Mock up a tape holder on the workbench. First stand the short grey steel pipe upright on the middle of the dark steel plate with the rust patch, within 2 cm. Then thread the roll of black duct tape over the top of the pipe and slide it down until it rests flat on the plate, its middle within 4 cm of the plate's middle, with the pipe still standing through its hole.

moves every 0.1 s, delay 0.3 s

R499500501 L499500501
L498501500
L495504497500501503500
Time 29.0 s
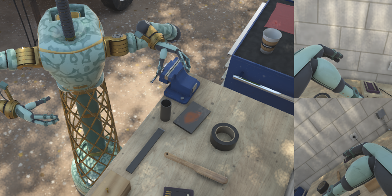C549 R420707416589511543544496410081t513490603i518589604m503590605e331697455 L523689442506552415404527510081t513510603i518411604m503411605e527706515

L490509492501503508500
L483516486503505512500
L476524482504506516500
L469530480506506520500
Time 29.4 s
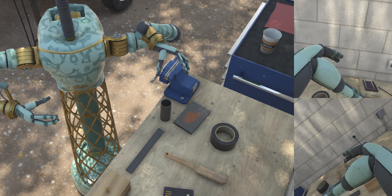C549 R420707416589511543544496410081t513490603i518589604m503590605e331697455 L522691441503552415403524511081t513510603i518411604m503411605e528706515

L464536481510504523500e501491474
L461541485514501524500e500487471
L461544492517497523500e497484470
L463548500520492521500e494481469
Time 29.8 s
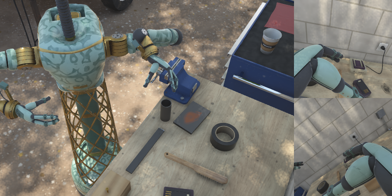C549 R420707416590511543544496410081t513490603i518589604m503590605e331697455 L508705431479558421402491520081t513510603i518411604m503411605e529703504

L470549509522486517500e492480470
L479548518523480512500e489479471
L490544526523474506500e486477473
L502537532522469499500e483476475
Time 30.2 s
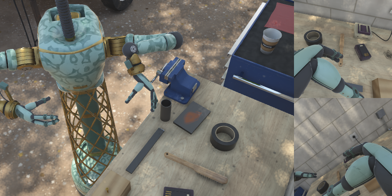C549 R420707416590511543544496410081t513490603i518589604m503590605e331697455 L492726431468570437409458500081t513510603i518411604m503411605e526695491

L512529536519466492500e481475478
L520520538515464487500e479476482
L525510538511463483500e479478486
L526501537507465480500e479480488
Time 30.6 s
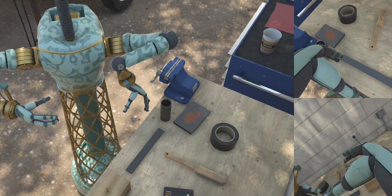C549 R419707416590511543544496410081t513490603i518589604m503590605e331697455 L492743444493588453421466449081t513510603i518411604m503411605e519685481

L525495534504468478500e480482490
L522491530501472479500e482485493
L517490525500478482500e486489495
L513491519500483486500e489492496
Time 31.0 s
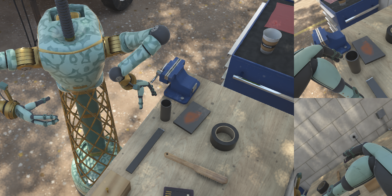C549 R419707416589511543544496410081t513490603i518589604m503590605e331697455 L505744460540587471453493412081t513510603i518411604m503410605e511676476

L509494512500489490500e492495496
L504497507500495495500
L501499503
hold
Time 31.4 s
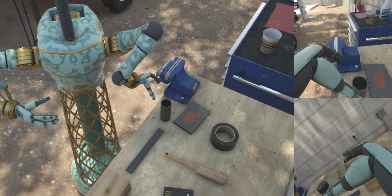C549 R419707416589511543544496410081t513490603i518589604m503590605e331697455 L511740468563576484476500403081t513510603i518411604m503410605e506672475

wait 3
L501501502
hold
L500500502
L500500502
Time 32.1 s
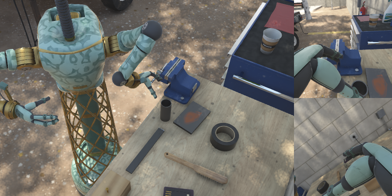C549 R419707416589511543544496410081t513490603i518589604m503590605e331697455 L512740469565574486478500402081t513510603i518411604m503410605e505671475

hold
L501501501t500497501i500503501m500503500
L503509501499499500500t500489501i500511501m500512500
L506518501t500491502i500505501m500503500
L509528500t500498500m500501500
L511535499t500497500i500503500m500504500
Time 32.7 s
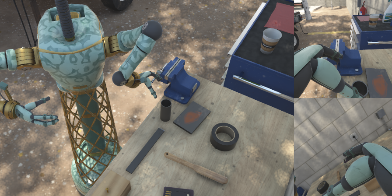C549 R419707416589511543544496410081t513490603i518589604m503590605e331697455 L512740469565574486478500402081t513510603i518412604m503411605e506671475

L512537499i500504500m500505500
L511535499i500504500m500505500
L509529500t500489501i500506501m500504500
L508523501t500500499i500501500m500501500
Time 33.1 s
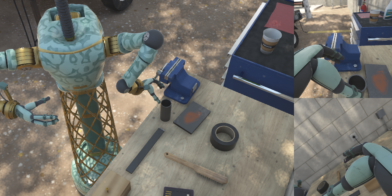C549 R419707416590511543544496410081t513490603i518589604m503590605e331697455 L515751468566574486479500402072t513502605i518418606m503417605e507678468

R499499503 L506519501t500493500i500505500m500503500
L504515501t500504499i500498499m500499500
L502509500m500499500
L501503500
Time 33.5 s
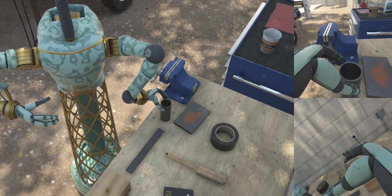C549 R419707416590511543544496410081t513490603i518589604m503590605e331697455 L520766468566574486479500402059t513495605i518424606m504423605e508690462

hold
hold
L500500502t500496500i500504500m500503500
Lt500488500i500512500m500512500
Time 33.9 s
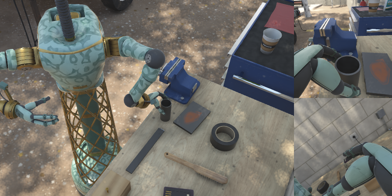C549 R419707416590511543544496410081t513490603i518589604m503590605e331697455 L521769467566574486479500402062t513498605i518423605m504422605e508692461

Lt500488500i500512500m500512500
Lt500489500i500512500m500512500
Lt500499500i500501500m500500499
Lt501491499i500505499m500500499
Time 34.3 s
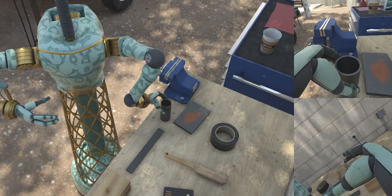C549 R419707416589511543544496410081t513490603i518589604m503590605e331697455 L521769467565574486479500402045t513490605i518432605m504432605e508691461

Lt501483498i500509499m500502499
Lt501482497i499511498m500504499
Lt501481496i499514498m500508499
Lt501481496i499515498
hold
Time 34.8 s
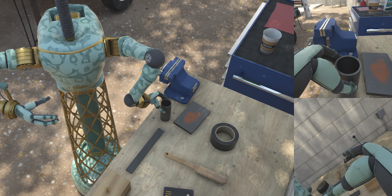C549 R419707416589511543544496410081t513490603i518589604m503590605e331697455 L521769467565574486479500402043t513488605i518433605m503433605e508691461

hold
L503490502
L509481502500502500500
L522481502500508499500
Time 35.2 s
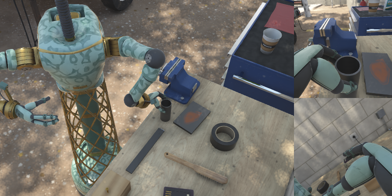C549 R419707416589511543544496410081t513490603i518589604m503590605e331697455 L521769467565574486479500402041t513488605i517434605m503434605e508691461

L534484503500514499500e515486528
L541490503500517500500e516490531
L543497503499518499500
L541499502499518499500
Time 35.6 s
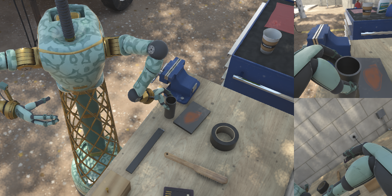C549 R419707416589511543544496410081t513490603i518589604m503590605e331697455 L530762467563574479468500405041t512488604i517434605m503434605e513684470

L536500501500516499500
L526505502501512499500
L516509501500507499500
L507509501500503499500
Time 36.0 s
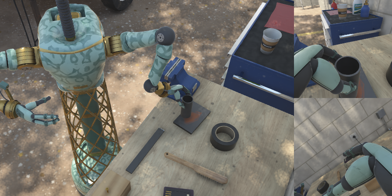C549 R420707416589511543544496410081t513490603i518589604m503590605e331697455 L546762467556574464448499415041t512488604i517434606m503434605e517682480

L501507501t504480496
hold
hold
hold
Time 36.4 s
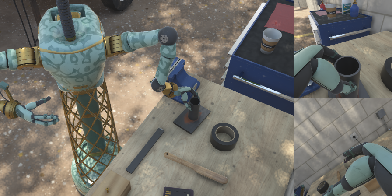C549 R420707416589511543544496410081t513490603i518589604m503590605e331697455 L552766467554574460440500420041t512488604i517434606m503434605e520685483

hold
L500501501t500485497i500510498m500504499
Lt500495500i500504500m500501500
Lt500501500i500499500m500499500
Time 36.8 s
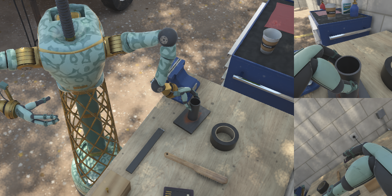C549 R420707416590511543544496410081t513490603i518589604m503590605e331697455 L552766467554574460440500420041t514488605i517434606m503434605e520685483

Lt500501500i500497500m500497500
Lt500502500i500496500m500496500
Lt500503500i500495500m500495500
Lt499507500i500494500m500493500
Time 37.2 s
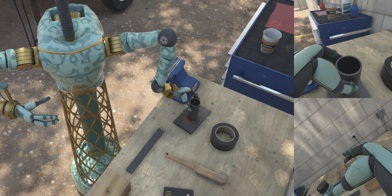C549 R419707416589511543544496410081t513490603i518589604m503590605e331697455 L552766467554574460440500420045t514491605i518432606m503433605e520685483

hold
Lt499503500
hold
L498498501
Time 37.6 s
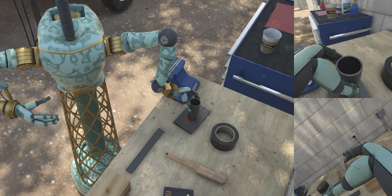C549 R420707416589511543544496410081t513490603i518589604m503590605e331697455 L552766467554574460440500420058t513496605i518426606m503426605e520685483

L496490504
L494481506
L491471506500501500500
L492467504501502499500
R498500502 L503480490504506496500
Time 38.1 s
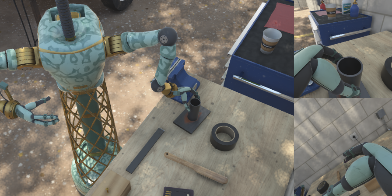C549 R420707416589511543544496410081t513490603i518589604m503590605e331697455 L552764468554574460440500420059t513497605i518425606m503425605e520683483

L516499473507511493500
L524512463508513492500
L527518460508513492500
L527519461507514492500
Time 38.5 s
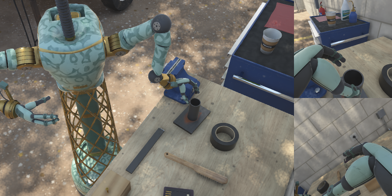C549 R419707416589511543544496410081t513490603i518589604m503590605e331697455 L551753465553574459435505425059t513497605i518425606m503425605e514675483

L525518464507514493500
L522516468506513493500
L519514472505511494500
L514510479504508496500
